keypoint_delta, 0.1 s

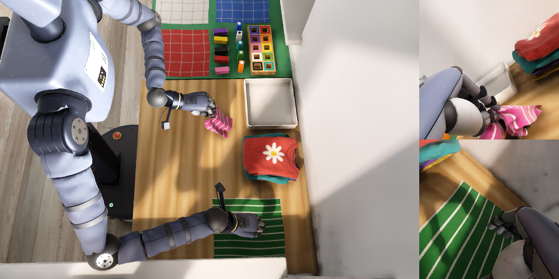R 127 1170 159, -1 100 0, 100 1 3, 84, tips 15 -2 125, 21 96 126, 4 96 125, -13 97 122, -28 96 107. L 15 1128 552, 49 87 1, -87 49 -2, 0, tips 13 -44 123, 23 -54 127, 3 -44 123, -12 -47 122, -28 -49 109. Base. Camera 1985, 1 93 37, 100 -1 0

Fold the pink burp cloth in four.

R500500500504499500495499500t500501500i500500500m500500500r500500500l500501500 L479509500507498500506497500t506470484i496524489m502506497r500499500l500500500 B500500500
